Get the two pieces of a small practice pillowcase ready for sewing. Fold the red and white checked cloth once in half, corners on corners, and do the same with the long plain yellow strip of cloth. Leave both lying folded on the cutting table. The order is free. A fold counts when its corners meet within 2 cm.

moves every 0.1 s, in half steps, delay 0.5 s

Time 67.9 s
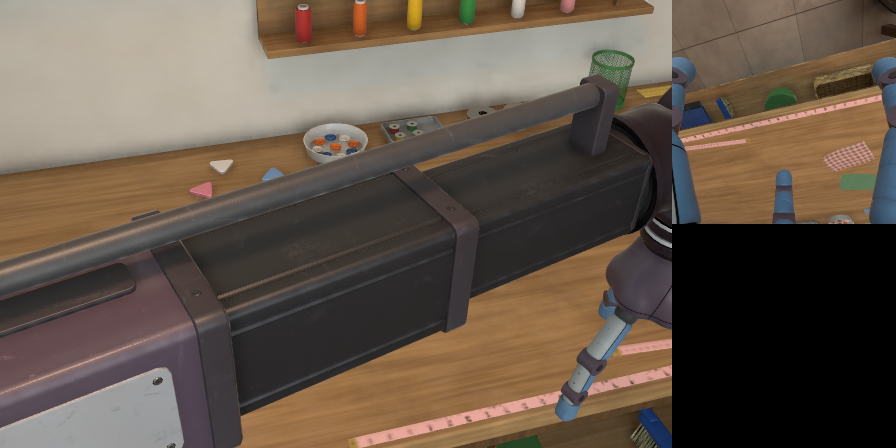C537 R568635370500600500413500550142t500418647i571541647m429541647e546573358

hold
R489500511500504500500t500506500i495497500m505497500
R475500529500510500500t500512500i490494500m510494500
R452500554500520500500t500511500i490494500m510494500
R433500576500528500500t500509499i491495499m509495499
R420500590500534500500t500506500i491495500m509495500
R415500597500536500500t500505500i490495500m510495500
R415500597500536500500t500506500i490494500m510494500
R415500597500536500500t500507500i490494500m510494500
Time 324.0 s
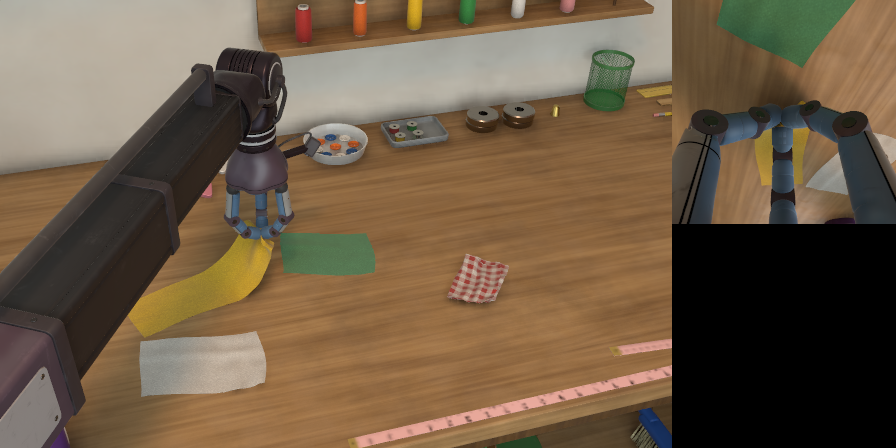C537 R474675476501600499504499400001t500490643i506502641m492503642e466613453

R500444500e502448500
R500458500e502458500
hold
R500494500
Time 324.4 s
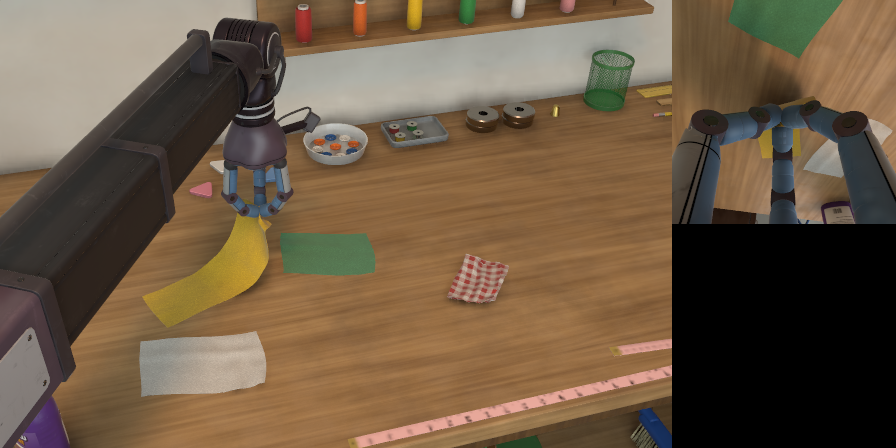C537 R474665476501600499504499400001t500490643i506502641m492503642e466603453

hold
hold
hold
R479500490
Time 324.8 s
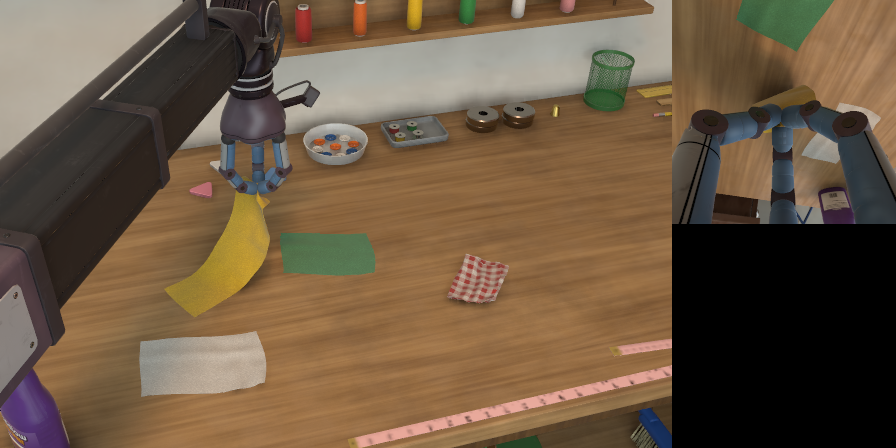C537 R474655476501600499504499400001t500490643i506502641m492503642e466594453

R453500479500498500500
R421500463500494500500
R402500451500492500500
R388500443500492502500
R384500437500492502500
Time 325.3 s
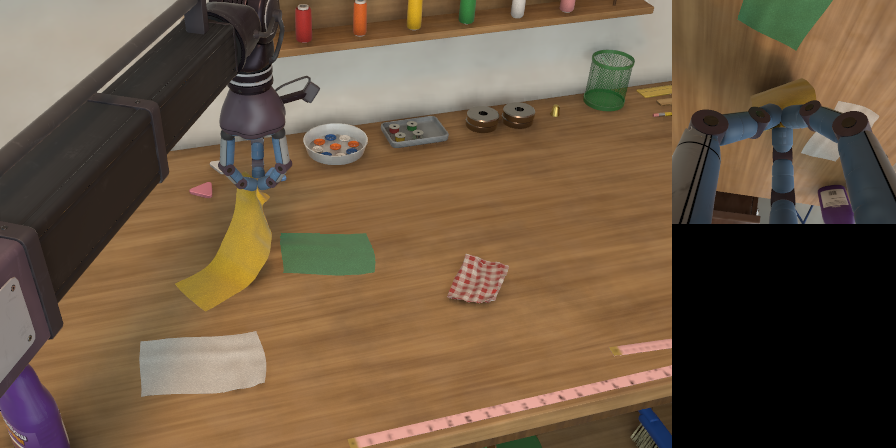C537 R473655476501600499504499400001t500490643i506502641m492503642e466593453

R383500433500492502500
R387500431500492500500
R393500432
R402500435
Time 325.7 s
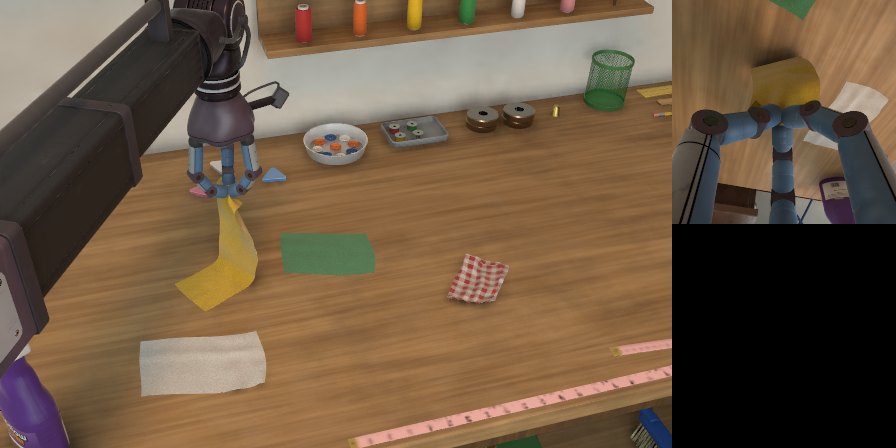C537 R461655471501600499507499400001t500490643i506502641m492503642e455593447

R421500445
R443500458
R469500477
R487500491
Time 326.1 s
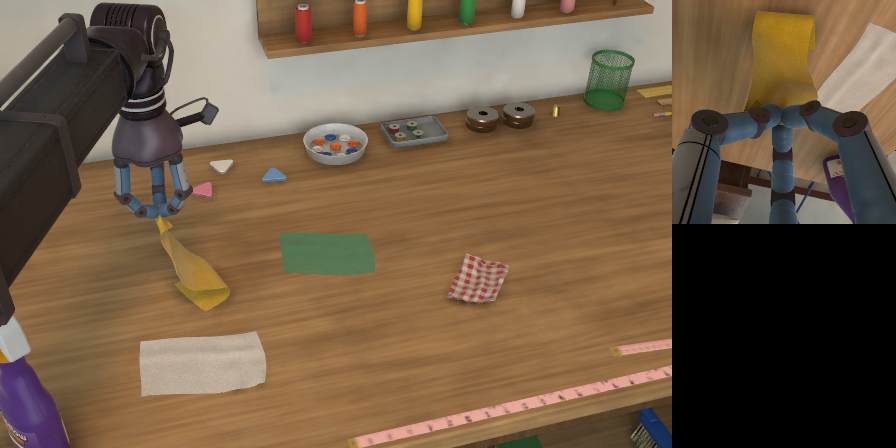C537 R439655459501600499512499401001t500490643i506502641m492503642e436593434

hold
hold
hold
hold
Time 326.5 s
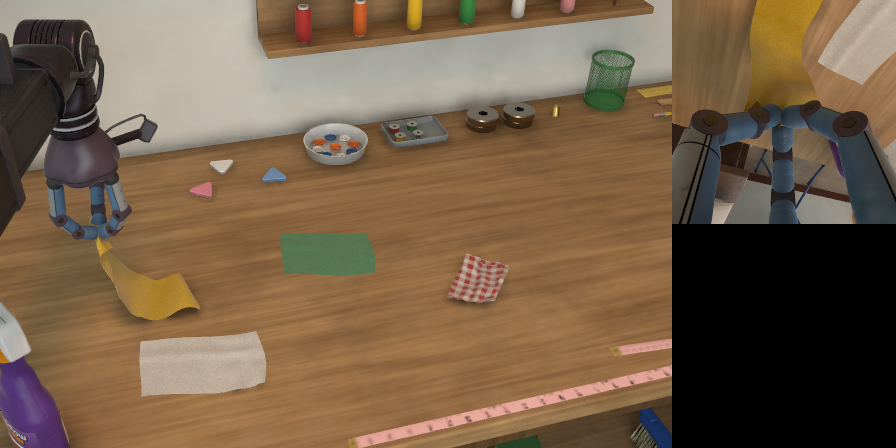C537 R423655448501600499513499401001t500490643i506502641m492503642e422593424

R500506500
R500518500e500518500
R500534500e500534500
R500550500e500544500
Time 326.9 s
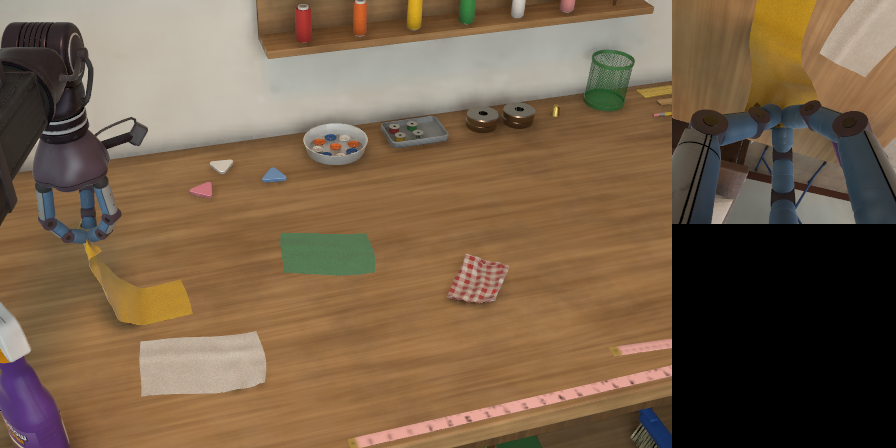C537 R421655447501600499513499401001t500490643i506502641m492503642e420593423

R500562500e500550500
R500566500e500552500
R500566500e500552500
R500564500e500552500
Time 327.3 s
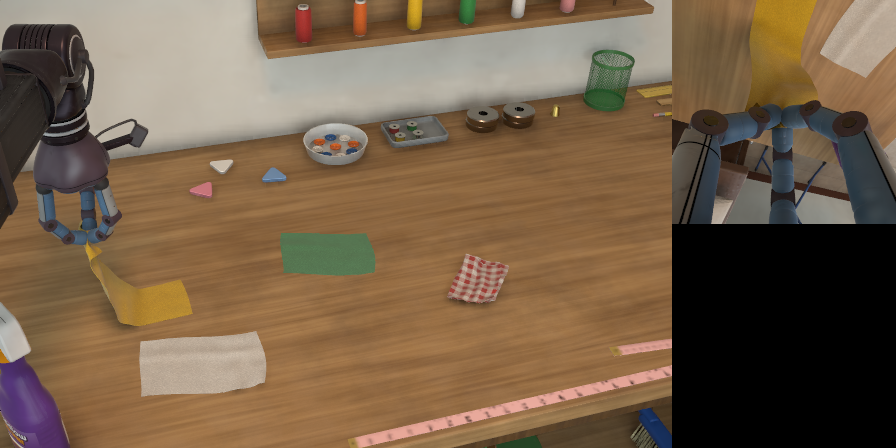C537 R421656447501600499513499401001t500490643i506502641m492503642e420594423

R500564500e500550500
R500564500e500550500
R502558500e500552502
R502546500e500546502
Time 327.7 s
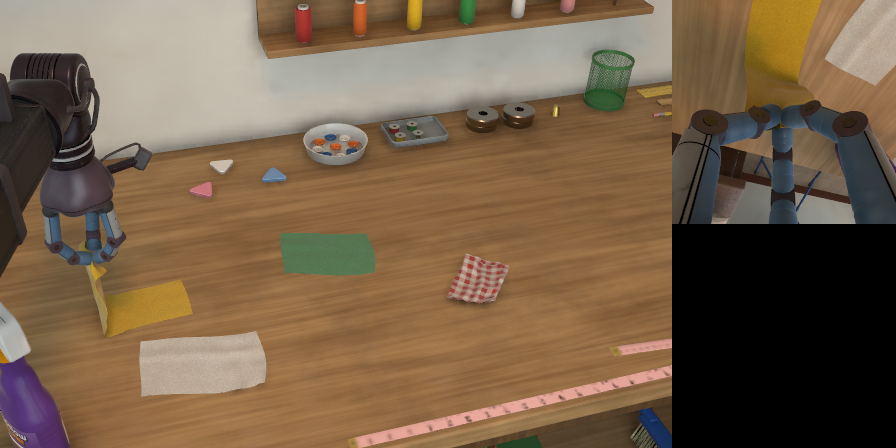C537 R421665447501600499513499401001t500490643i506502641m492503642e420603423

R500528500e500528502
hold
hold
hold
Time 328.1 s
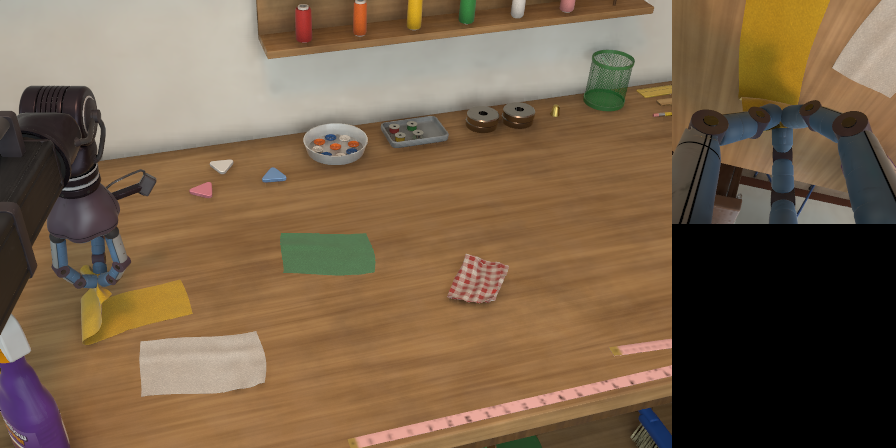C537 R421675447500600499513499401001t500490643i506502641m492503642e420613423

hold
R509500507
R520500516
R535500526
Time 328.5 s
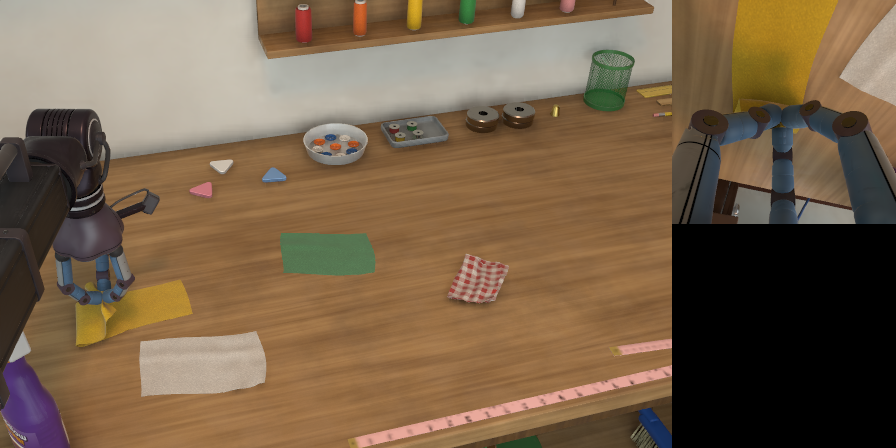C537 R421681447501600499513499401001t500490643i506502641m492503642e420620423

R544500533
R549500539
R549500541
R551500538
R549500537
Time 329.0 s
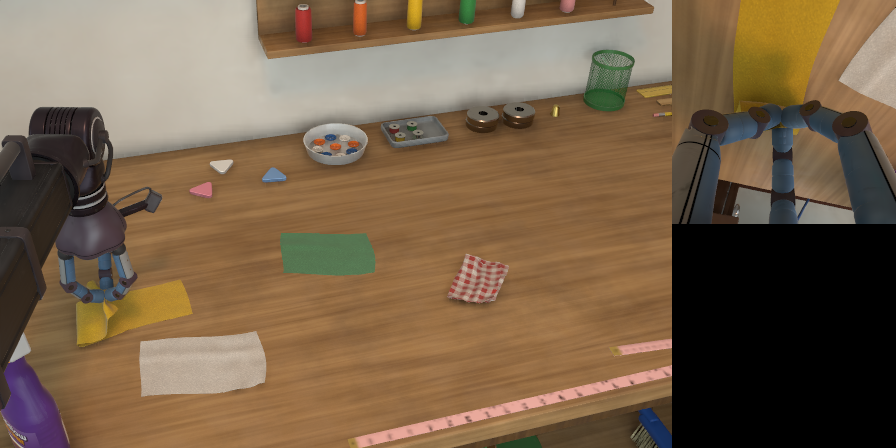C537 R423681448501600499513499401001t500490643i506502641m492503642e422619424

R540500532
R531500525
R516500514
hold
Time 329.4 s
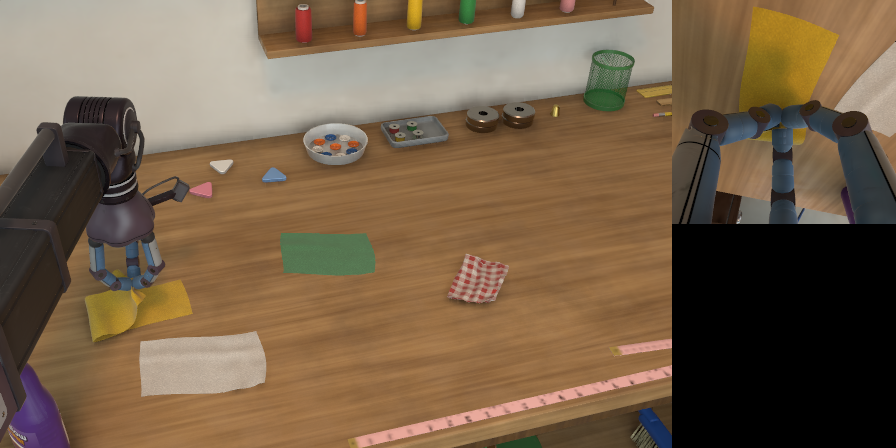C537 R432681455500600499513499401001t500490643i506502641m492503642e429619431

hold
hold
R506500497500506500500
R509500495500512500500
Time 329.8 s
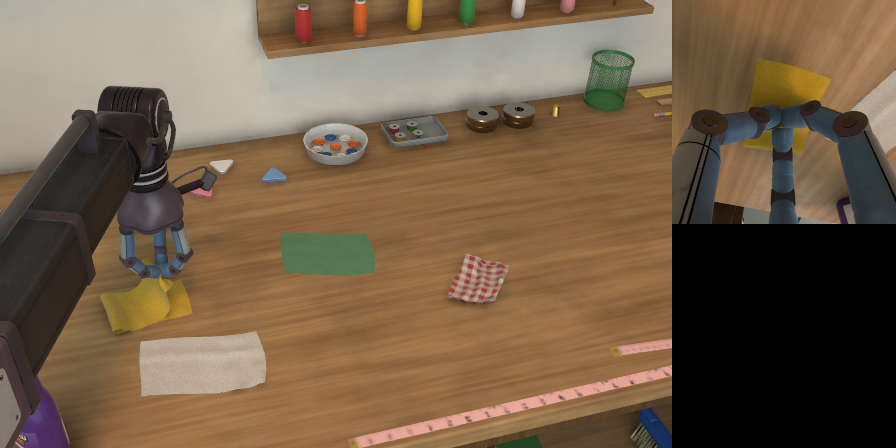C537 R439681461500600499513499401001t500490643i506502641m492503642e436619437

R511500493500516500500
R509500493500516500500
R507500495500512500500
R504500498
hold
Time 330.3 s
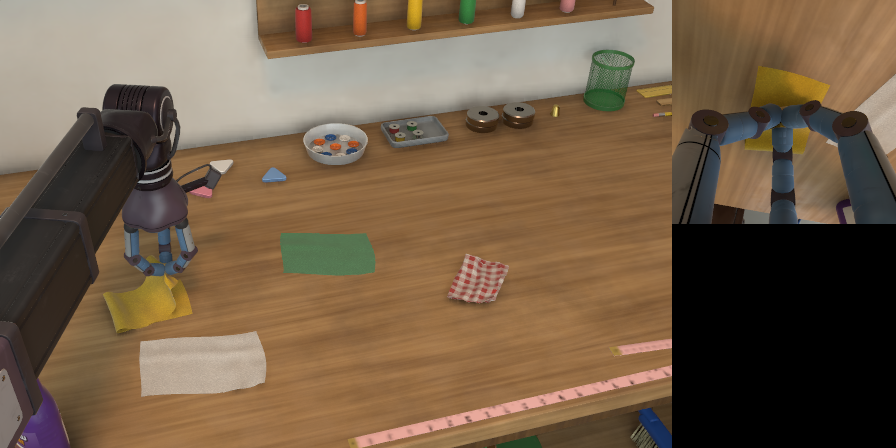C537 R440681462500600499512499401001t500490643i506502641m492503642e437619437

hold
R500502500
R500514500e500514500
R500532500e500532500
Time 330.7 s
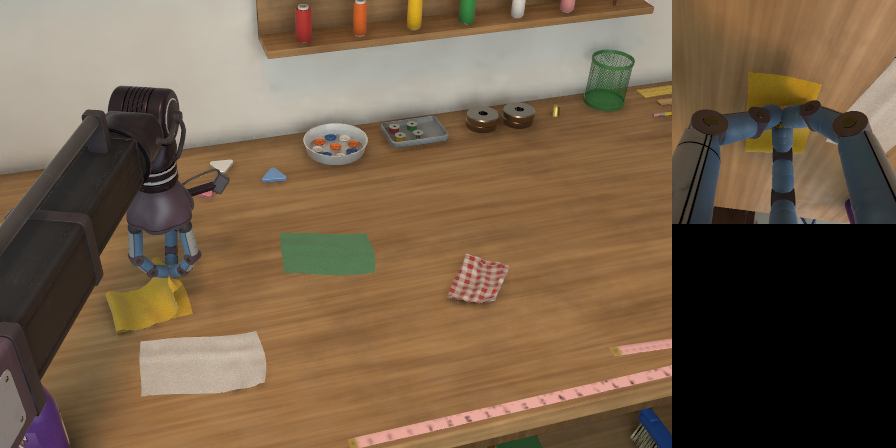C537 R442681460500600499502499400001t500490643i506502641m492503642e439619436

R500544500e500544500
R500544500e500544500
R500530500e500530500
hold
hold
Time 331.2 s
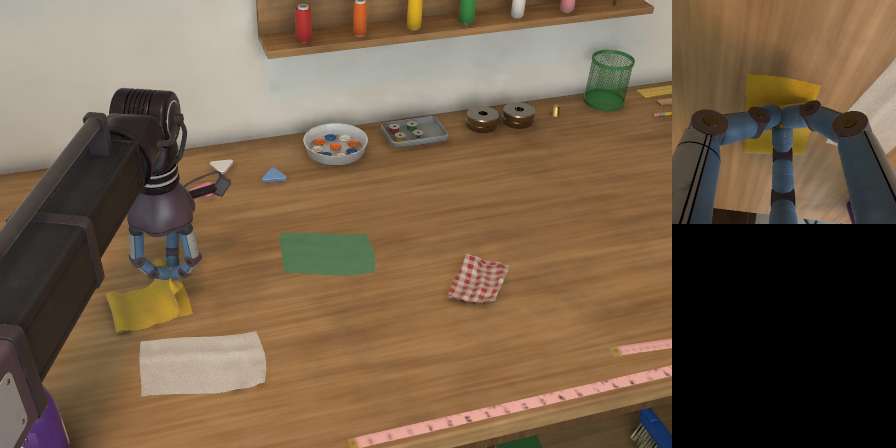C537 R442682460500600499501499400001t500490643i506502641m492503642e439620436

hold
hold
hold
R504500500
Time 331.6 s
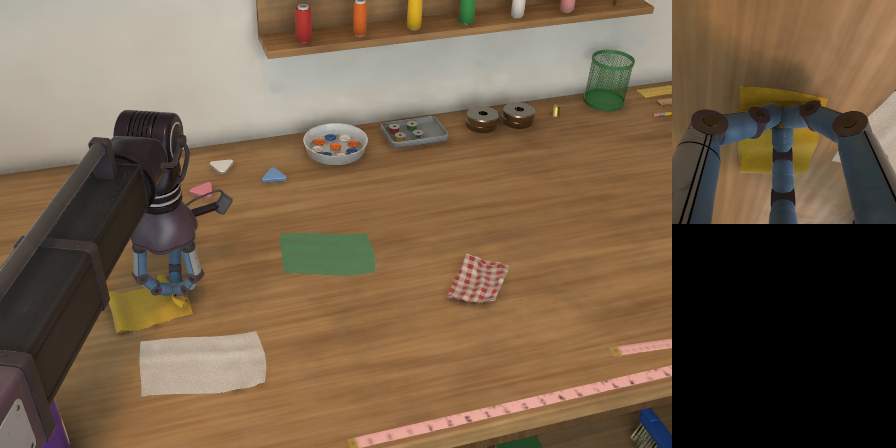C537 R442689460500600499501499400001t500490643i506502641m492503642e439628436

R506500501
R510500501500502500500
R510500503
hold
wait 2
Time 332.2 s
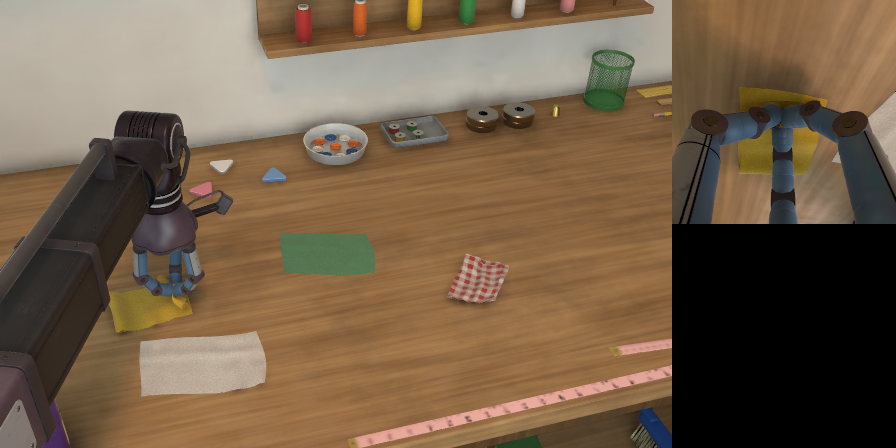C537 R443689460500600499501499400001t500490643i506502641m492503642e439628436

hold
hold
R500502500
R500504500
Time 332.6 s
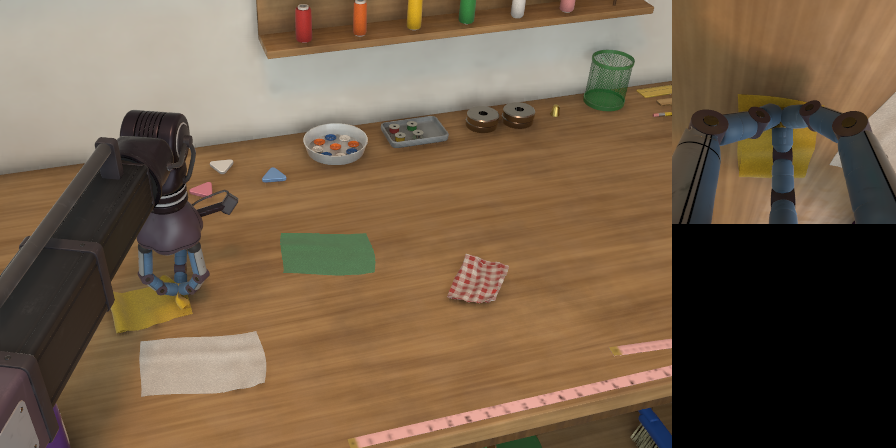C537 R444689460500600499500499400001t500490643i506502641m492503642e440628436

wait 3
Rt500521486i475487479m526487479
Rt500509494i488494491m514494491
Rt500491501i508506502m494505502
Rt500482503i518512505m484511505
Rt500481504i520513505m481513505
Rt500489502i513508503m487508503
Rt500497501i505503501m495503501
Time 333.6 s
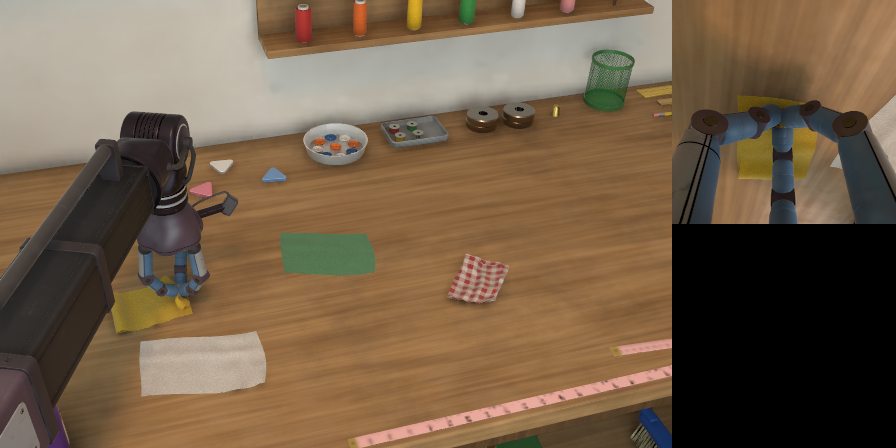C537 R444690460500600499500499400001t500490643i506502641m492503642e440628436

hold
Rt500501500
hold
hold
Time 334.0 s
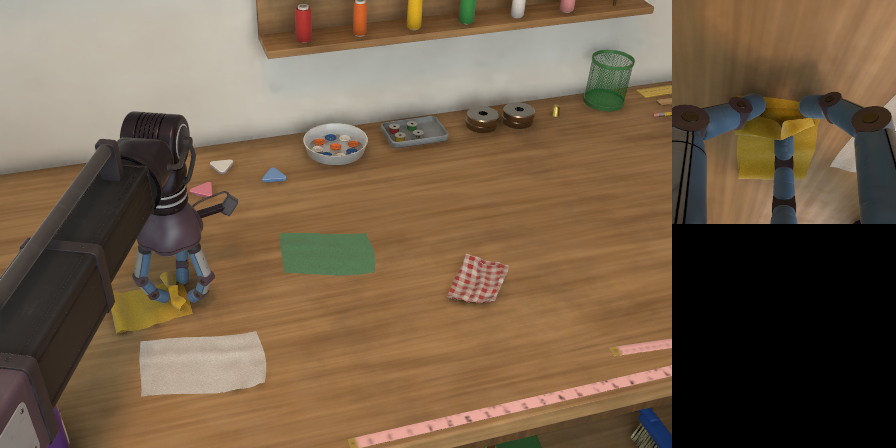C537 R444690460500600499500499400038t500472646i523513646m477513646e440628436

R500496500
R500484500e500484500
R500468500e500468500
R500456500e500456500
R500454500e500454500
R500466500e500466500
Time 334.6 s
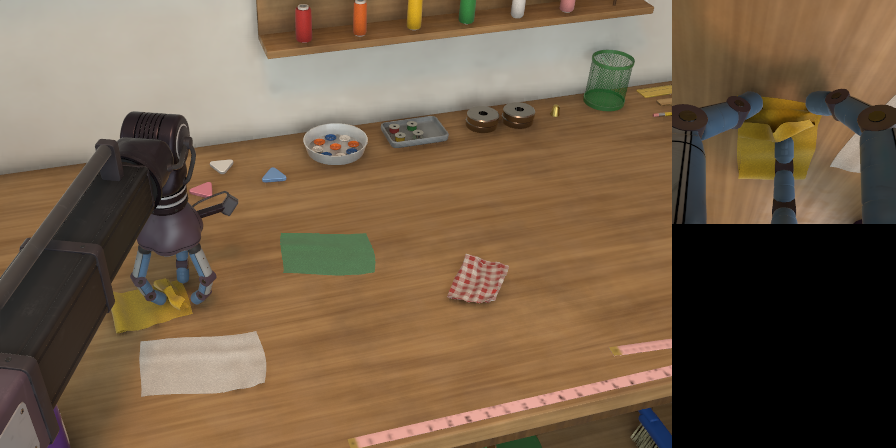C537 R444690460500600499500499400042t500471647i525514646m475515647e440628436

hold
R500496500
hold
hold
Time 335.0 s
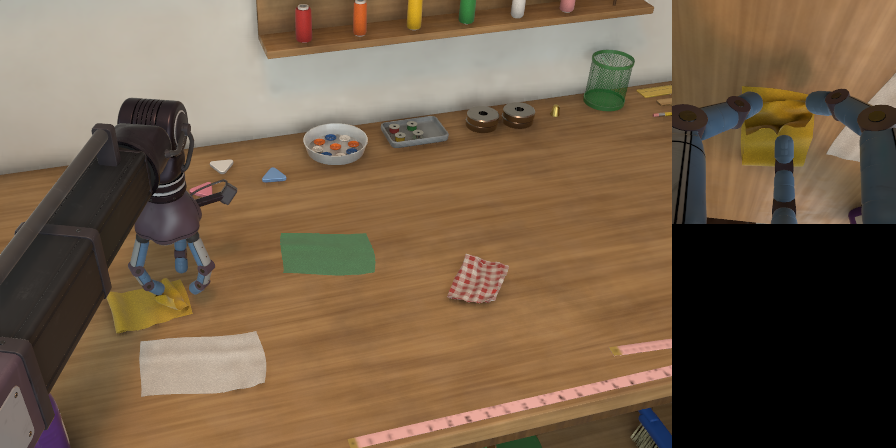C537 R444684460500600499500499400042t500471647i525514646m475515647e440624436

hold
R498500500502496502500t500504500i497499500m503498500
R494500501504490504500t500505500i496498500m505497500
R488500501509484505500t500505500i496498500
R482500504513480505500t500504500i496497500m504497500
R480498504515478504500t500503499i496498499m504497498
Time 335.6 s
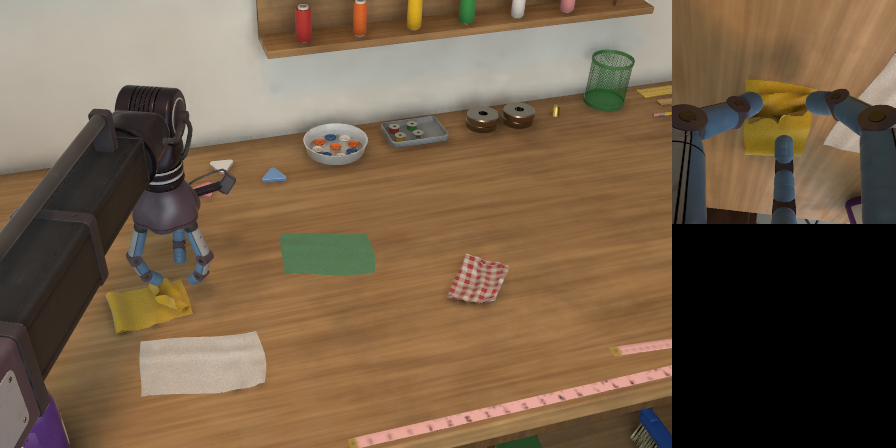C537 R444681460500600499500499400042t500471647i525514646m475515647e440619436

R480498504515476504500t500510496i488493495m513492494
R480496504515476504500t500502499i498499499m502499499
R480496504515476504500t500505498i494496497m507497497
R481494506517478504500t500495502i505503503m494504503
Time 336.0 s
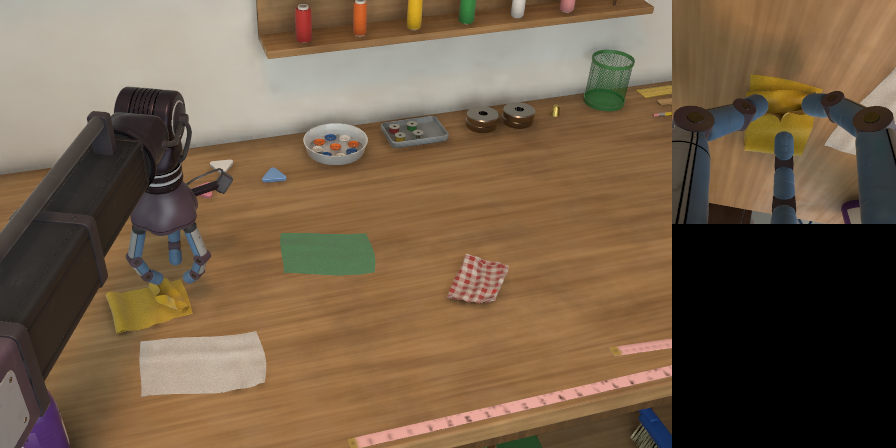C537 R443681461498600503508503400032t500477647i521513647m479512647e440619435

R483494506517478504500
R480492504517476504500
R482492504516478502500
R484492504514482500500
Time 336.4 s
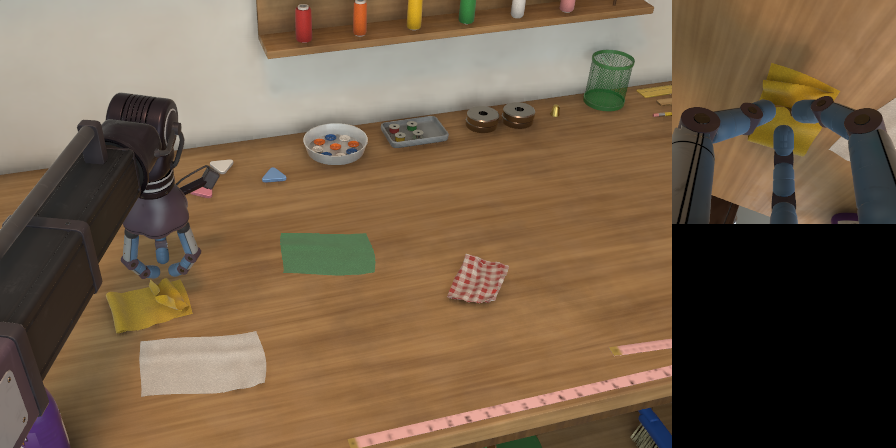C537 R439680462495599512522513403017t500483645i515508644m486508644e439619431

R488494503510486501500
hold
hold
hold
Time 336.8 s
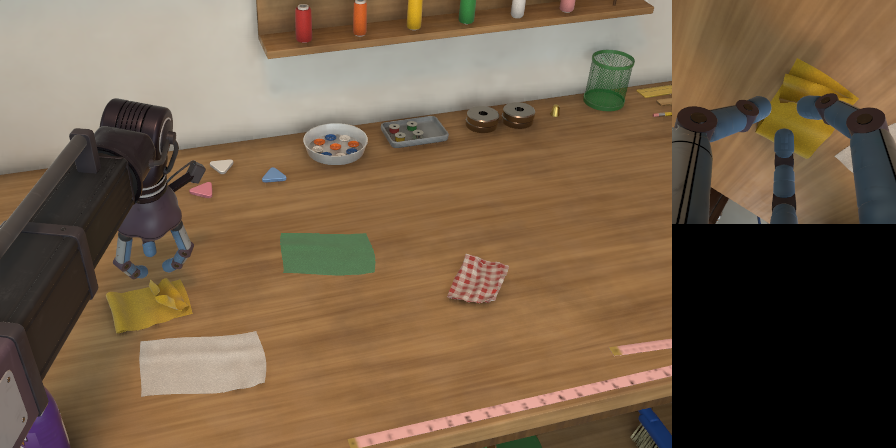C537 R435679463490597521536523410026t500479646i518511647m482511646e438619426

R500502500
R500510500e500512500
R500528500e500528500
R500544500e500542500
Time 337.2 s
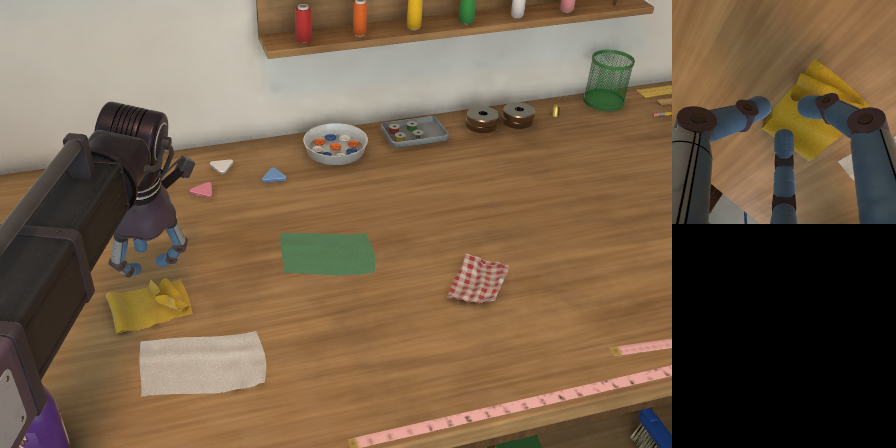C537 R433678464488596526543528414027t500479646i519511647m482511646e437619424

R500556500e498550502
R500556500e500552502
R500546500e500546500
R500530500e500530498
hold
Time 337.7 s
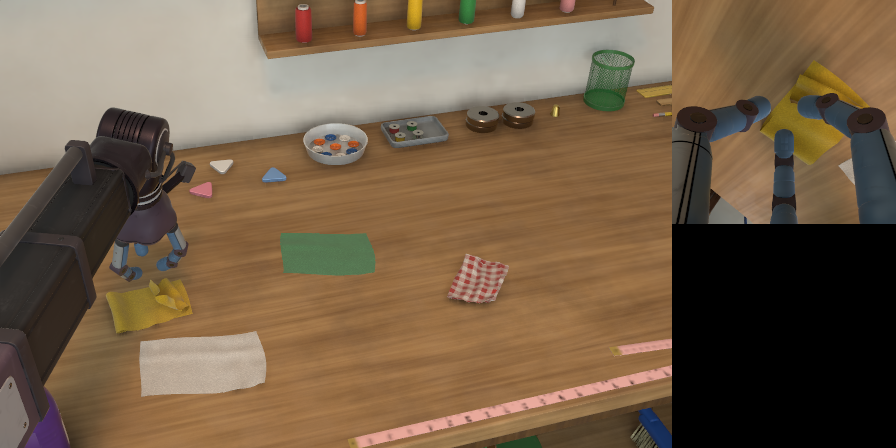C537 R433681464488596526543529414027t500479646i519511647m482511646e437621424

R500502500
hold
Ri501504502m499503502
Ri501505502
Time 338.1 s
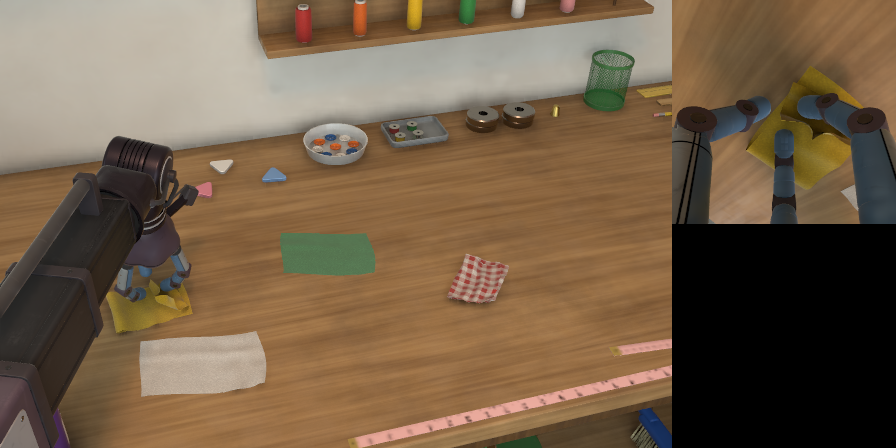C537 R433691464488596526543528414027t500479646i518510646m482511646e437631424

Rt500498500i503506502m497505502
R500500504i503507502
Ri504508503m496506503
R503500506t500498500i505509503m494507503
Ri506509503m494507503
R505502505502500502500t500497501i508510503m491508503
R505502505t500499500m492508503
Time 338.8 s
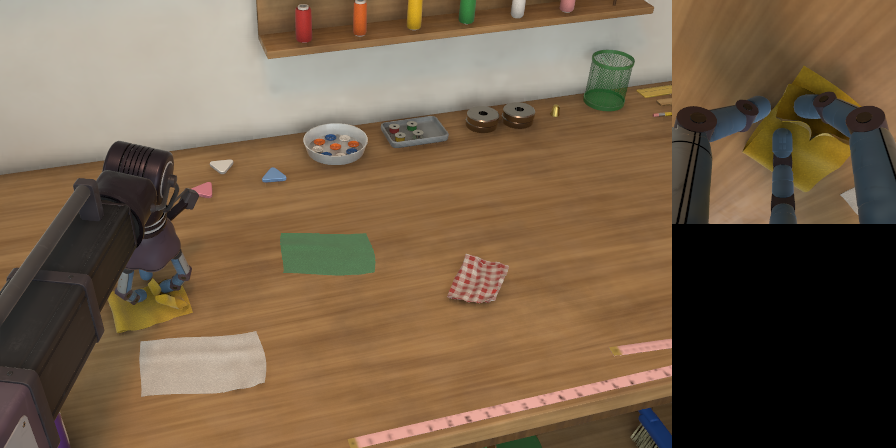C537 R433691464488596526543529414025t500478646i518508645m482509645e437632423

R505502505t500497500i512511503m489509503
R505500505t500499500i512510503m491509503
R505500507t500497500i516512503m487511503
Rt500499500i515510504m488510504
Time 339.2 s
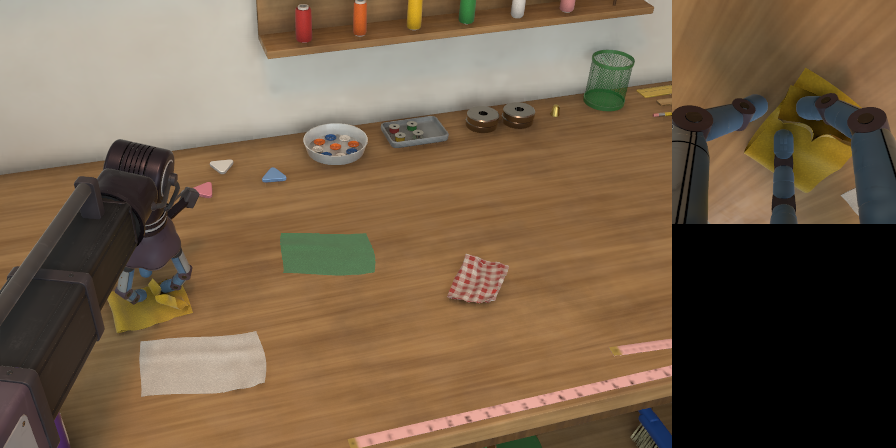C537 R433691464488596526543529414029t500476646i518510646m481511646e437632424

R505500505t500496500i518511503m486512503
R505502505502498502500t500497500i519510503m486512503
Ri519510504m485512503
Ri519509504m485512503
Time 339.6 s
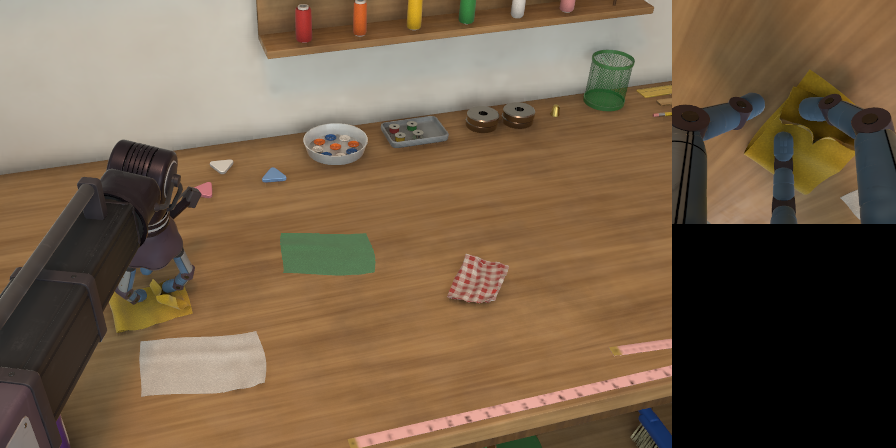C537 R434691465487595527543530415033t500473647i519513645m479512645e438632424

R502502502500500500500i520508505
Ri521508505m485512504
Ri522508505m484512504
R502500504i522508505m484513504
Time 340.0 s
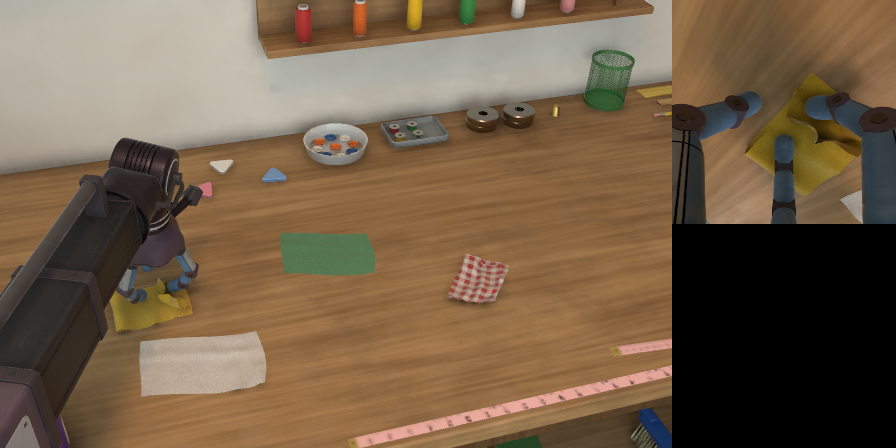C537 R434691466487595527543530415042t500470647i523516644m476514645e439632425

R502494504i523508505m483513504
R502480504i524508505e502478500
R502462502m484512504e504464498
R502446502i514506502m490507502e504452496
R500438500i491496499m507494499e503446494
R500442500i483493497m513490497e502448498
R500456500i483493497m512491497e498454500
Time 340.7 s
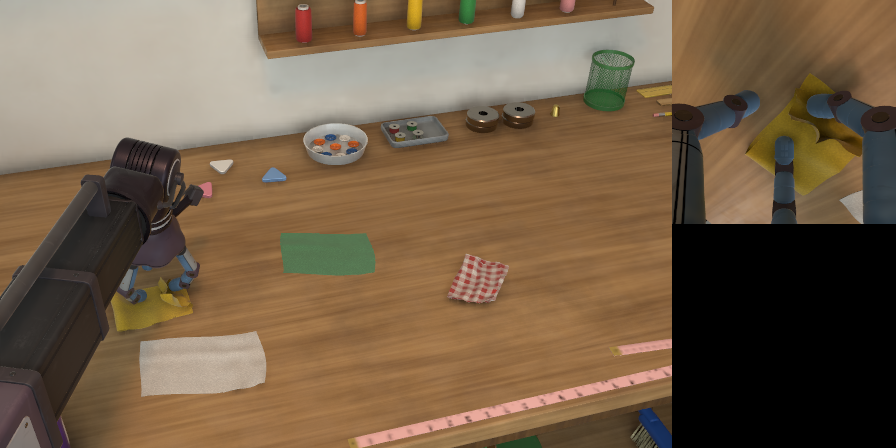C537 R434690466486595527543530415045t500469647i525516645m474516646e439632425

R500474500m507495498e498474502
R500492500
hold
hold
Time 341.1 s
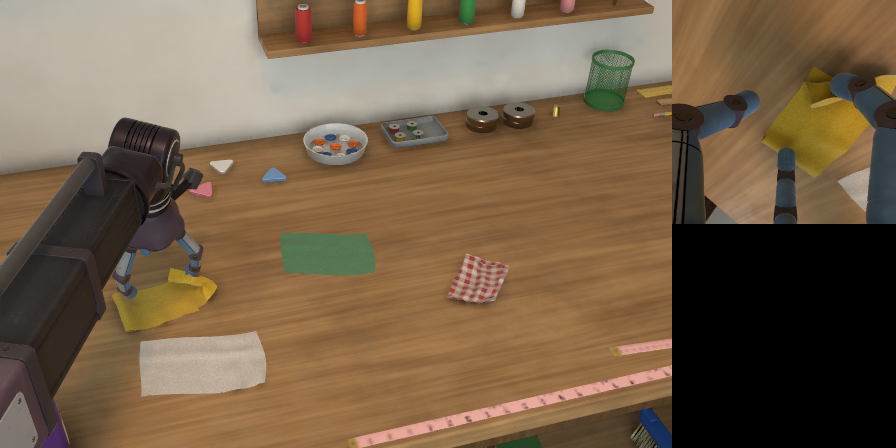C537 R435682466486595527543531415069t500469647i544523650m461525649e439624425

hold
R504500496498504500500t500497500i502501500m497501500
R509502489498510500500t500495500i504502500m496502500
R514502482496516500500
